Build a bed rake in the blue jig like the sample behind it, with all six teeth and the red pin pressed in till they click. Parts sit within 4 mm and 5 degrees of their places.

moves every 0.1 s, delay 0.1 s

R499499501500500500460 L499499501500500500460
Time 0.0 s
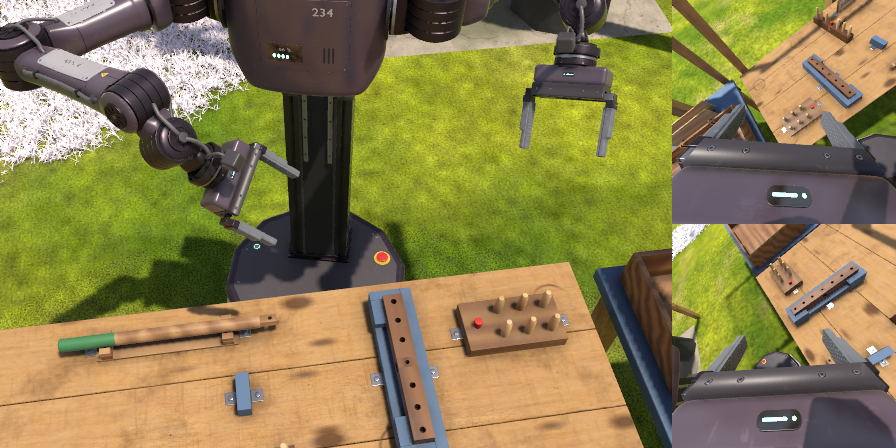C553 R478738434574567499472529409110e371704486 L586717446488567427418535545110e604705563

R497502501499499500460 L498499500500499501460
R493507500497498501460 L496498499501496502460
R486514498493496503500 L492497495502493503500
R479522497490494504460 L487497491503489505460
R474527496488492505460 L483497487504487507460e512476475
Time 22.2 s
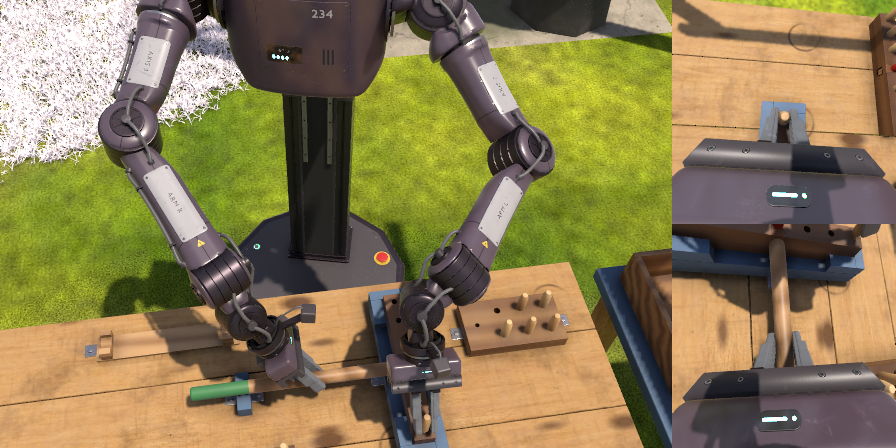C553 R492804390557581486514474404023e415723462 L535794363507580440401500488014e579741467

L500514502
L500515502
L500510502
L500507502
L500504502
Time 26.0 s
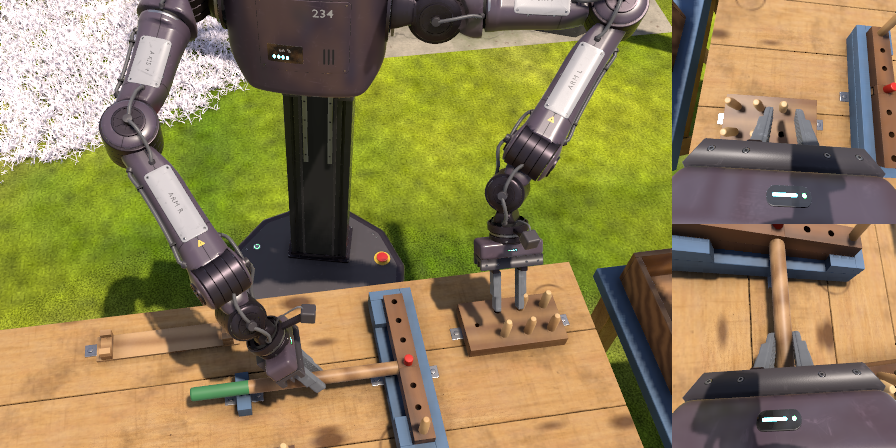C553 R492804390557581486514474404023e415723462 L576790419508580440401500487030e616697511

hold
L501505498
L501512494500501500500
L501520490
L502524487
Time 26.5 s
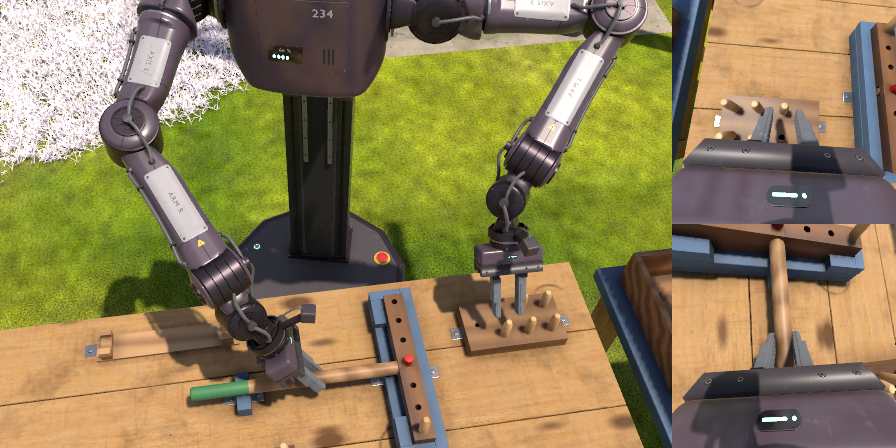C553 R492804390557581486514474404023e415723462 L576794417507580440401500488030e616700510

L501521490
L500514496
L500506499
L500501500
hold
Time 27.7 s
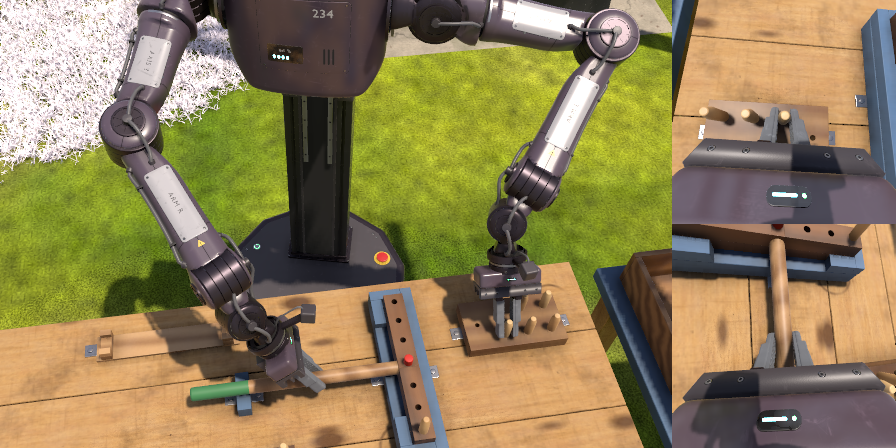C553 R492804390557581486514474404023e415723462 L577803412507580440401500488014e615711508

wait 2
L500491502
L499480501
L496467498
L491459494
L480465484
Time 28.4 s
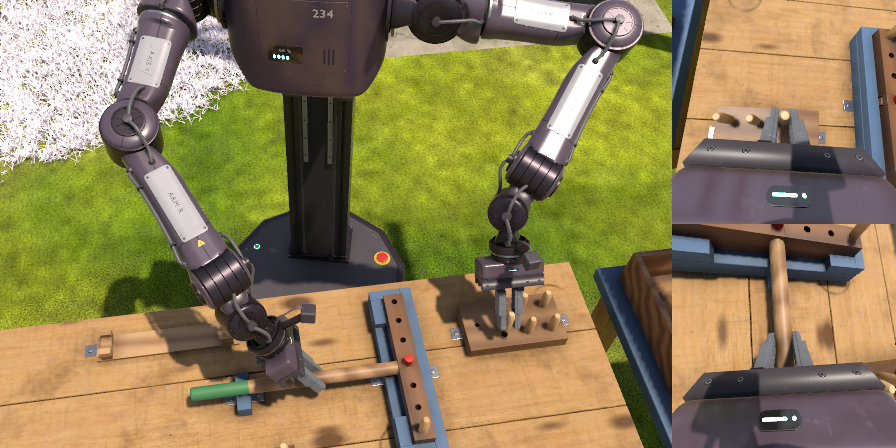C553 R492804390557581486514474404023e415723462 L576795412507580440401500488014e616707508

L469478473
L463491467
L461498465
L459500466
L459499467
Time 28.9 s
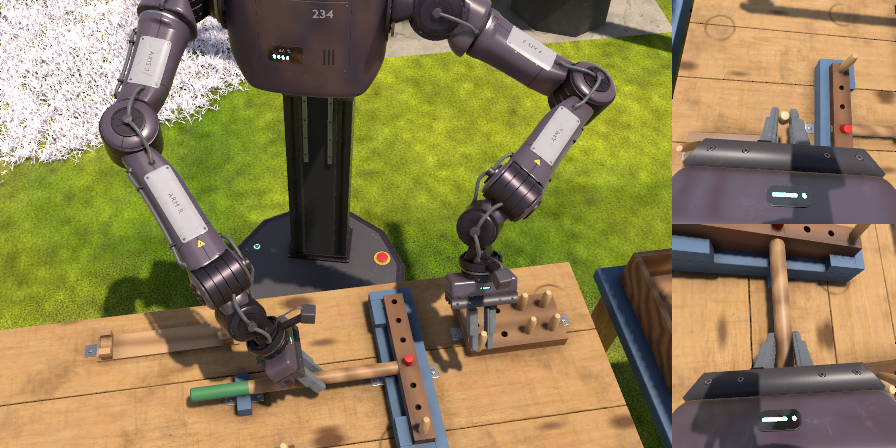C553 R492804390557581486514474404023e415723462 L560785397507580441401500488014e607730494

L460499467
L462500469
L467501474
L473501479
L482504486
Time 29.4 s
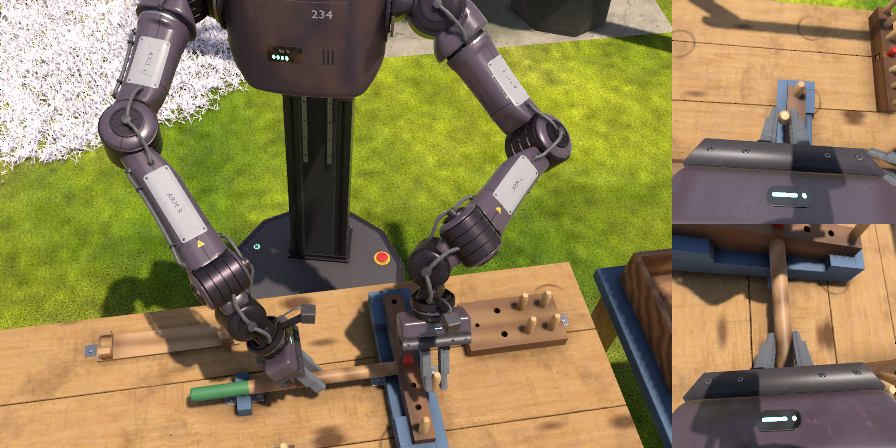C553 R492804390557581486514474404023e415723462 L538786377507580441401500488014e588742475

L489508492
L495508497
L498505500
L500502501
L500501501
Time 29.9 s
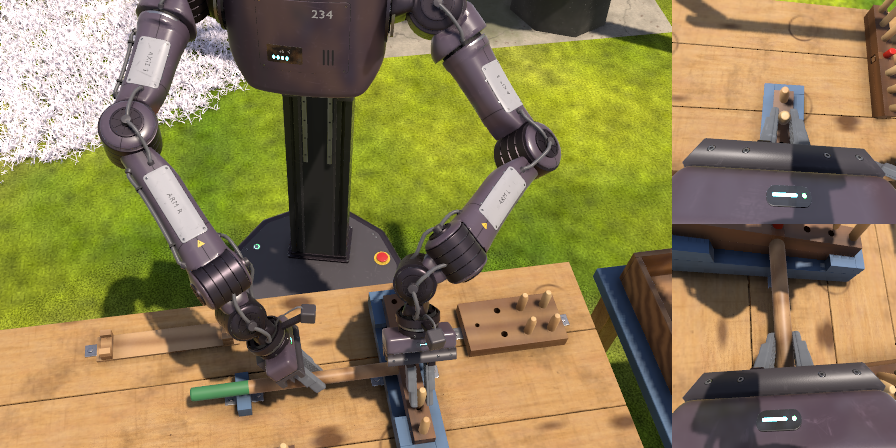C553 R492804390557581486514474404023e415723462 L534790373507580440401500488014e582743471

hold
hold
hold
L499500503
L499502503500500499500
L500505502
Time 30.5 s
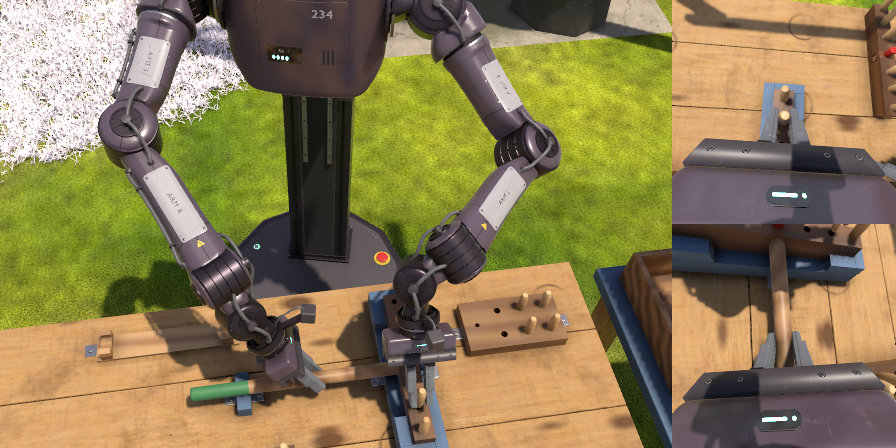C553 R492804390557581486514474404023e415723462 L533791374507580440401500488014e583743471

L500506502
L500507502
L500509502
L500512502
L500514502
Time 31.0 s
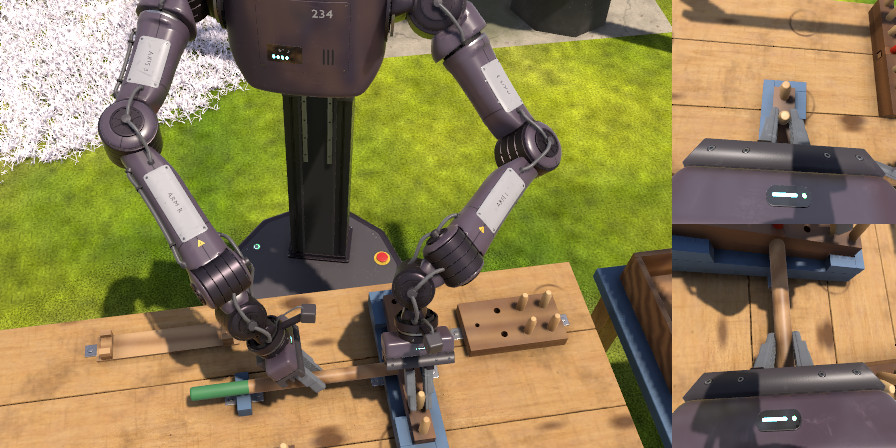C553 R492804390557581486513474404023e415723462 L534794373508580440401501488014e583743472

L500514502
L500515502
L500511502
L500507502
L500503502
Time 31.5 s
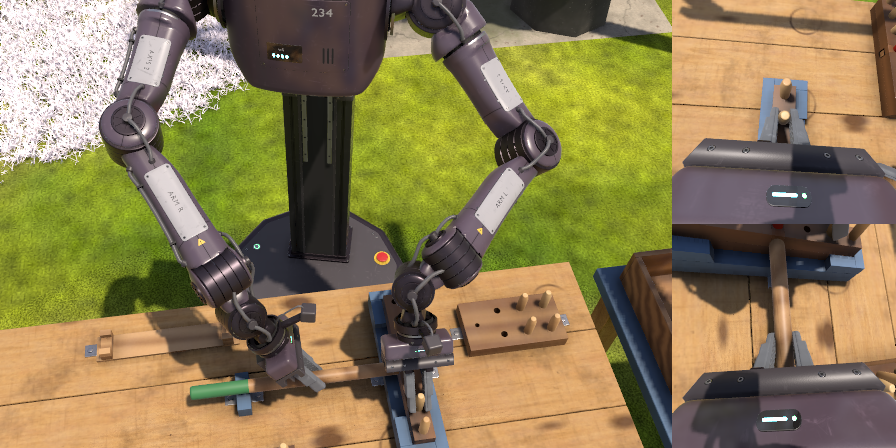C553 R492804390557581486513474404023e415723462 L534796373508579439401500488014e583744472

L500500502
L499499502
hold
hold
L499499502500500500515
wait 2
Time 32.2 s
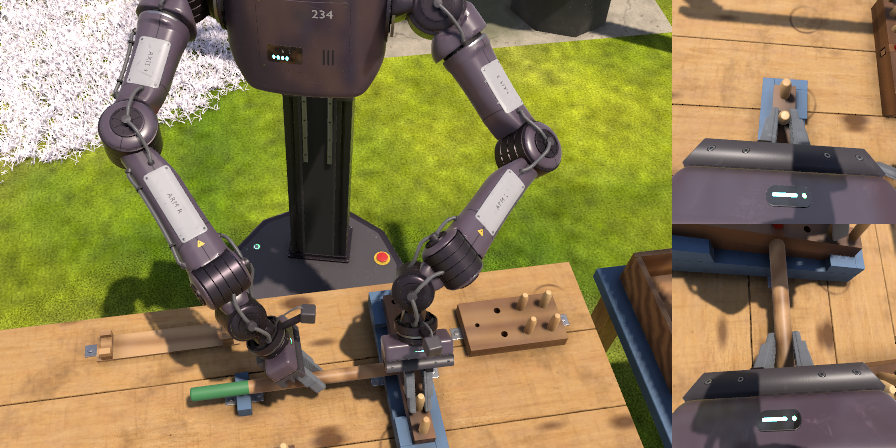C553 R492804390557581486514474404023e415723462 L534796373508580440401501488014e583744472

hold
hold
hold
L500495504
L499489509
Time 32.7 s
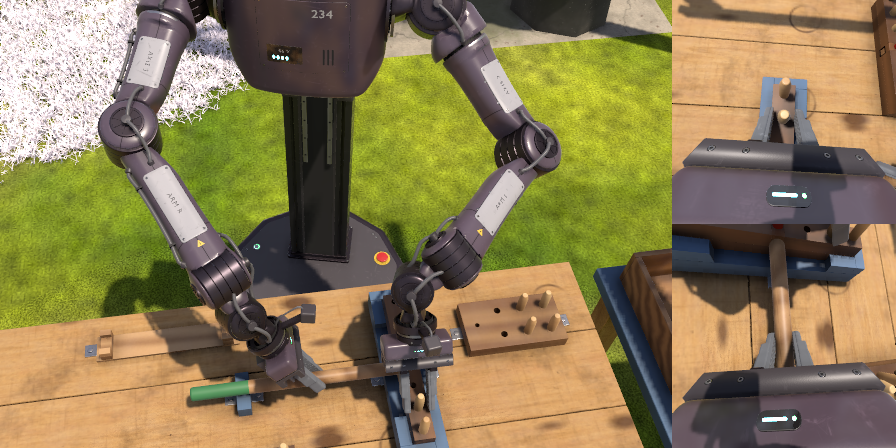C553 R492804390557581486514474404023e415723462 L533796374508580440401501488029e583744472

L501481517
L504473527
L514476535
L527489538
L536498539501499500500
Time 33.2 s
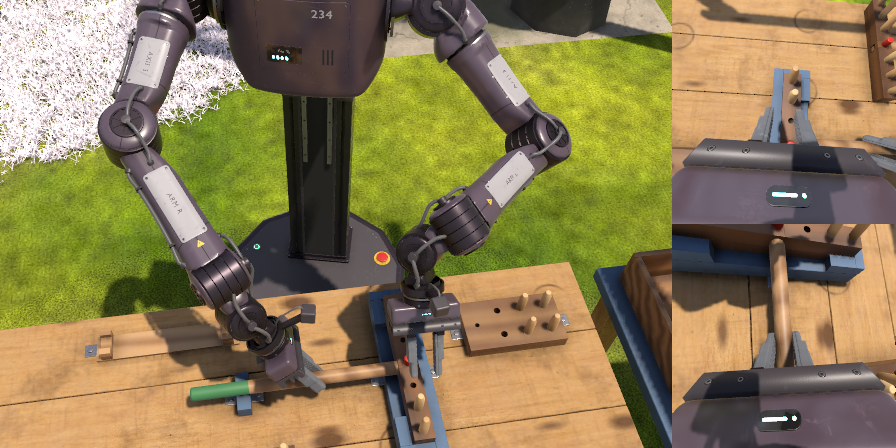C553 R492804390557581486514474404023e415723462 L538785387508579440401501488029e588743476

L539502539
L538502538500499500500
L538502538
L538502538
L537502538
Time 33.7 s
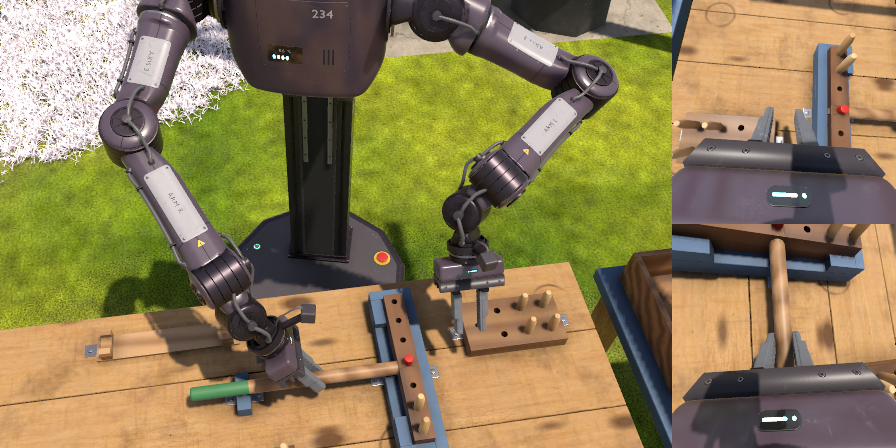C553 R492804390557581486514474404023e415723462 L559787408508580440401500487029e609728498

L536501537500499500500
L536502536
L533502533
L529501528
L522502521
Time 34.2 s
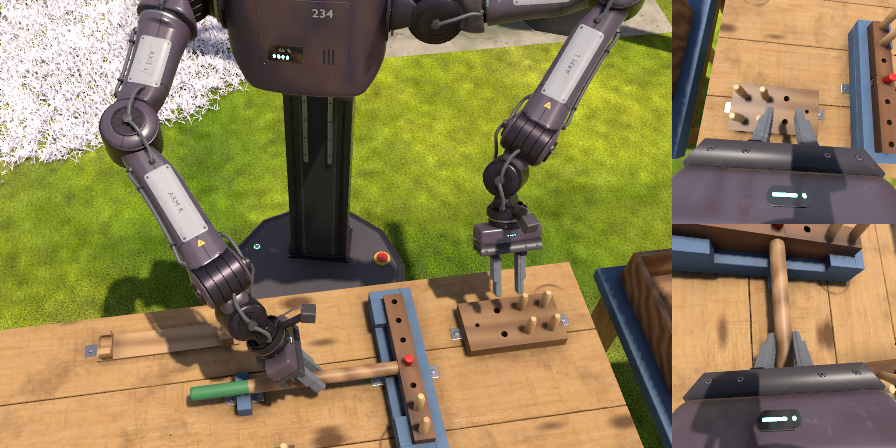C553 R492804390557581486514474404023e415723462 L578788427509580441401501486029e614687512

L516504516
L510504511
L506503507
L504501504
L502500503
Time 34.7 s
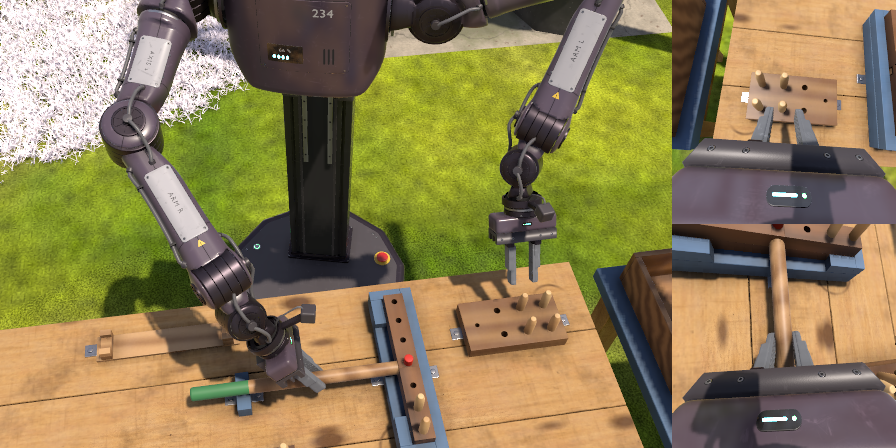C553 R492804390557581486514474404023e415723462 L585790433509580441401500486029e611677515

hold
hold
hold
L500505497
L500512493
L501520489
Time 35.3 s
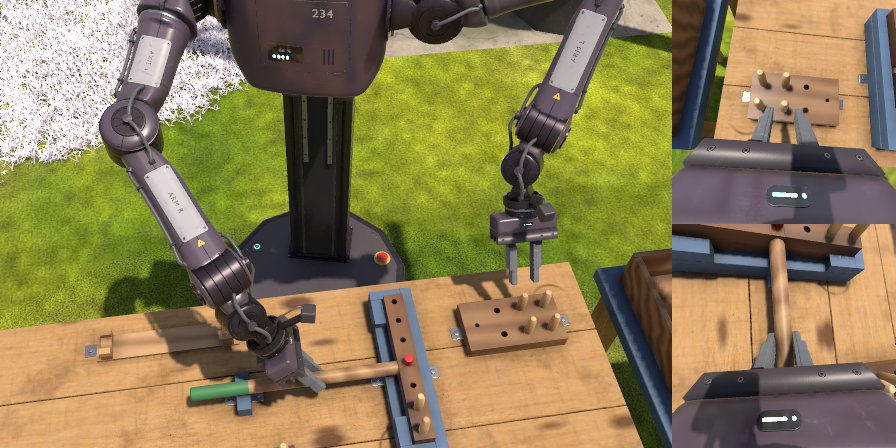C553 R492804390557581486514474404023e415723462 L586792433509580440401500486029e612678514

L502524487
L502520490
L500513495
L499507499
L500502500
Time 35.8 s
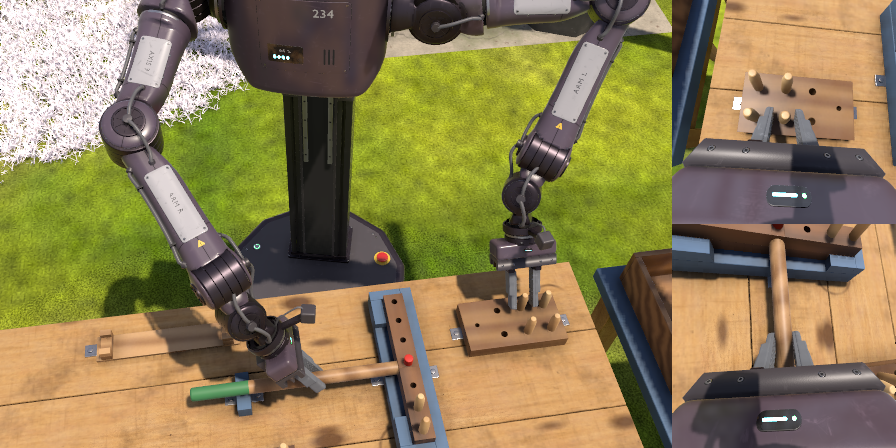C553 R492804390557581486514474404023e415723462 L586802427509580441401500486029e615692511

hold
hold
L499499501500499500470
hold
hold
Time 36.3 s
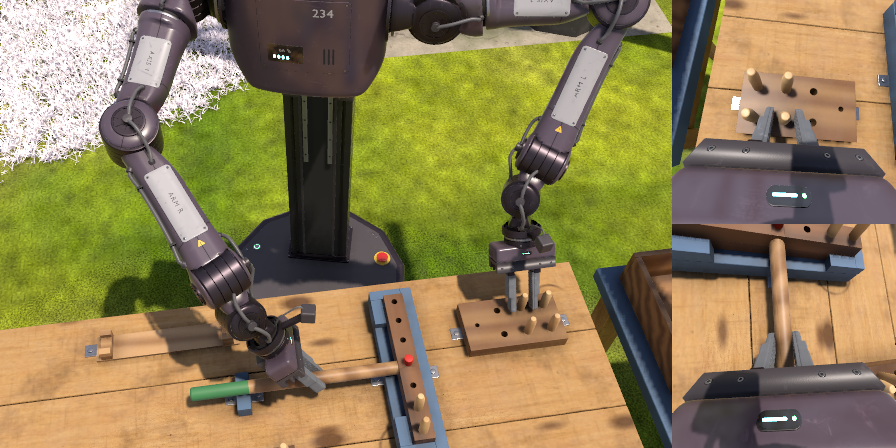C553 R492804390557581486514474404023e415723462 L586803426509580441401500485029e615693511

hold
hold
hold
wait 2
L500491502
L499481501
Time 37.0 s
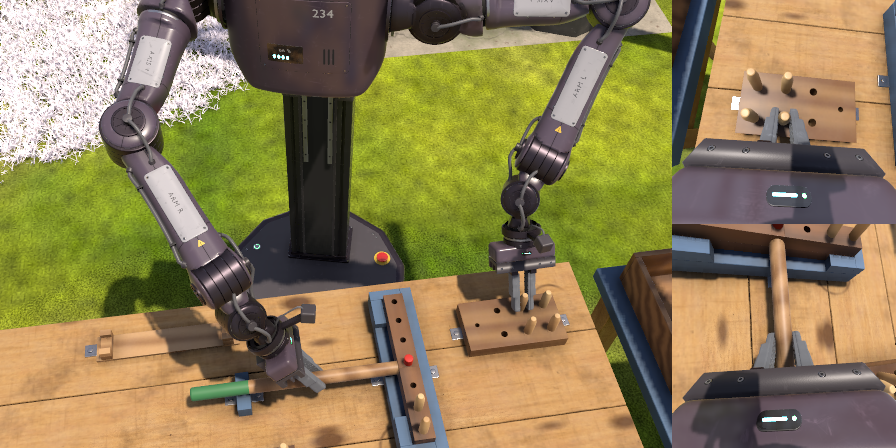C553 R492804390557581486514474404023e415723462 L586803426509580441401500485014e615693511

L496467498
L491459494
L479466485
L468478476
L464489472
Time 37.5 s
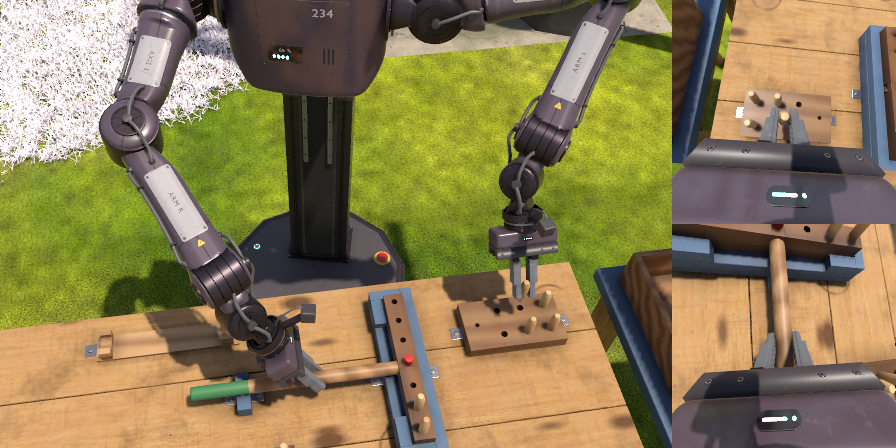C553 R492804390557581486513474404023e415723462 L582787423509580441401500485014e614686513

L464497471
L462500470e486585469
L459500470
L456500469
L456501470
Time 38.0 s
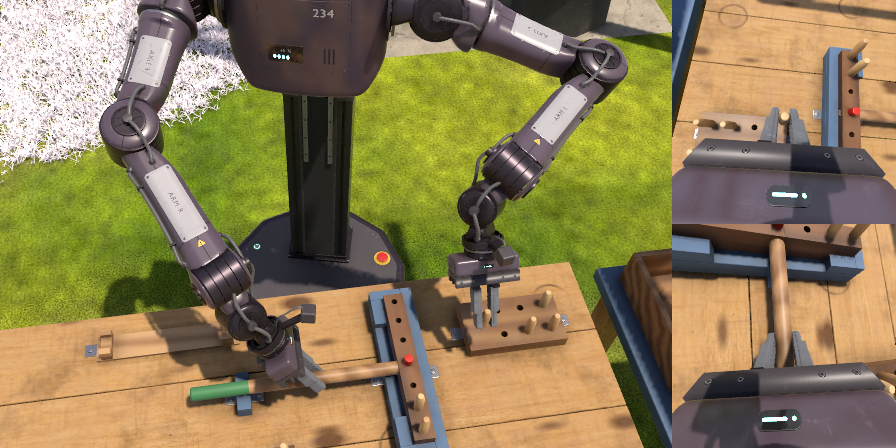C553 R492804390557581486514474404023e415722462 L563785407509580440401500485014e610726499

L457500470
L459499471
L464500475
L471501480
L479504486
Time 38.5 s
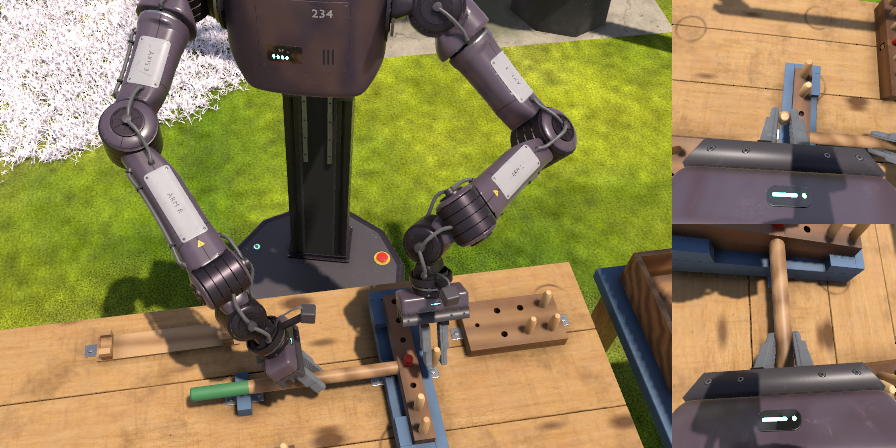C553 R492804390557581486514474404023e415723462 L539785388510580441401501485014e589743478

L487507492
L494508497
L498506500
L499504501
hold
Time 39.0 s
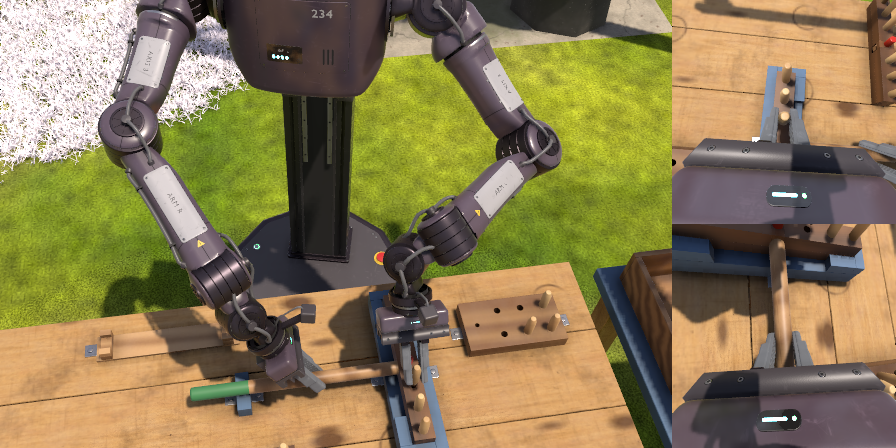C553 R492804390557581486514474404023e415723462 L532789383510580441401501485014e584745474

hold
L500501503
L501503503
L500505502500501501500
L500507502
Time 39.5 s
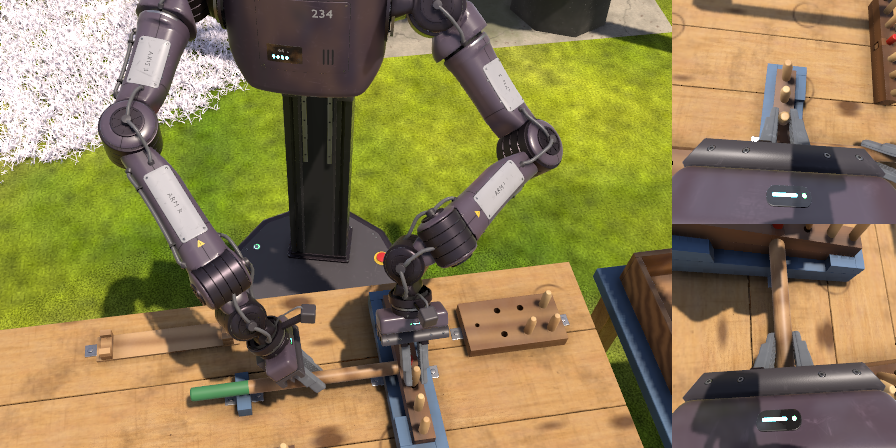C553 R492804390557581486514474404023e415723462 L532791383509580441401500485014e585745475

L500508502
L500509502
L500511502
L500512502
L500514502
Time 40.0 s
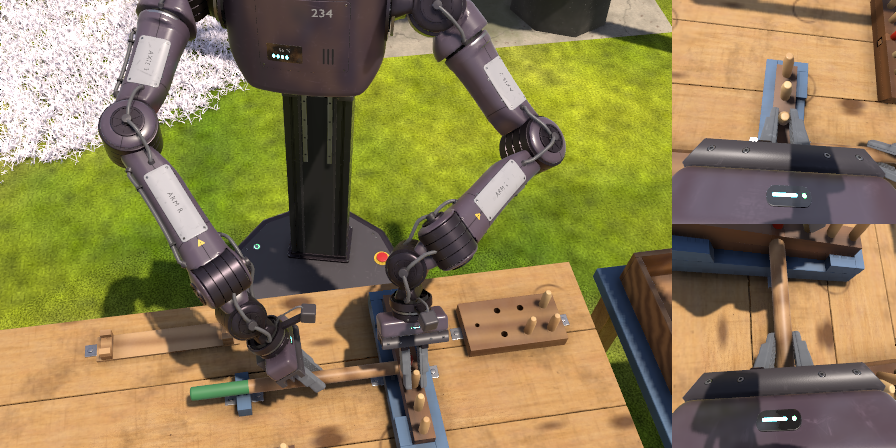C553 R492804390557581486513474404023e415722462 L532794383508579440401499485014e586745476

L500513502
L500510502
L500508502
L500504502
L500501502
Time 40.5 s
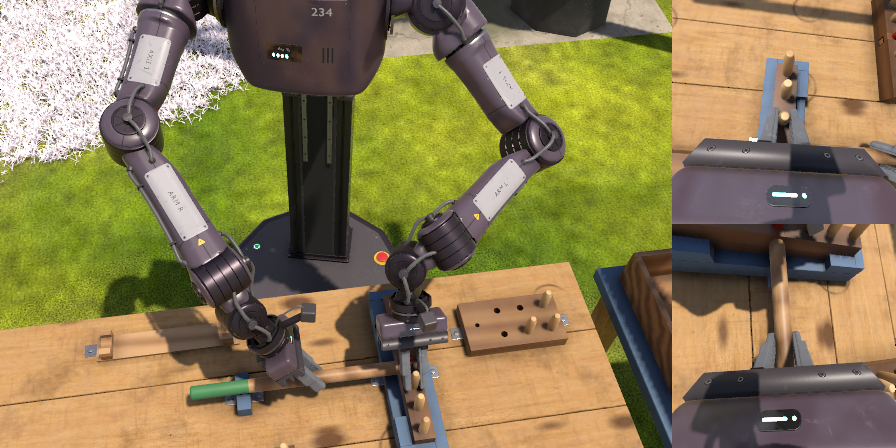C553 R492804390557581486513474404023e415723462 L532795383509579440401499485014e586745476

L500500502501500500500
hold
hold
L500500502500500500516
hold
hold
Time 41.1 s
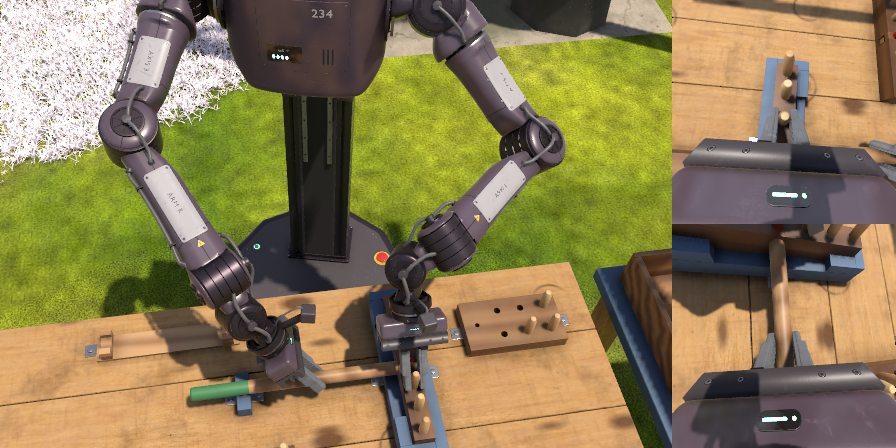C553 R492804390557581486514474404023e415723462 L532795383509580440401500485014e586745476

hold
hold
L499499501
L499495504
L498489509
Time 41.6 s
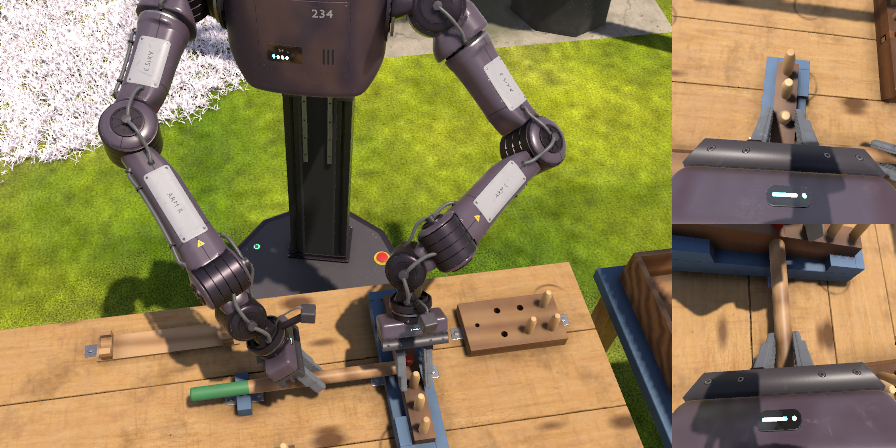C553 R492804390557581486514474404023e415723462 L532796383509580440401500485030e586745476

L501481516
L506473526
L519476531
L535489529
L545500527e536483534
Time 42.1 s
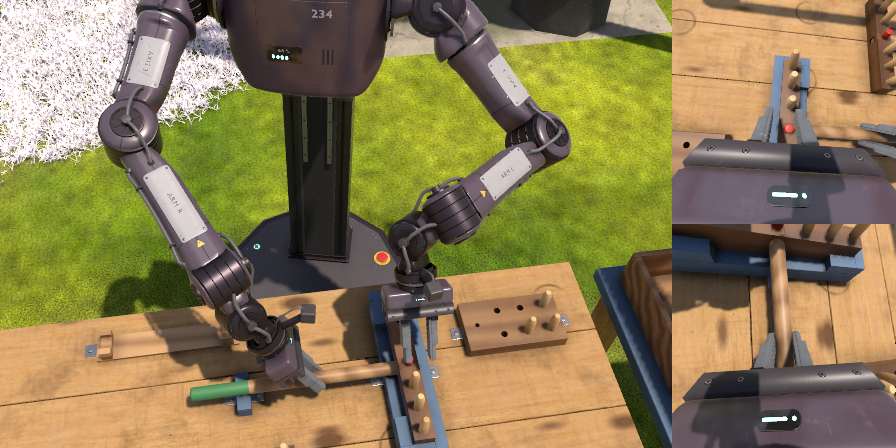C553 R492804390557581486514474404023e415723462 L536786394508580440401499486030e591744480

L548503526
L548503526
L547502526
L546502526
L546502525
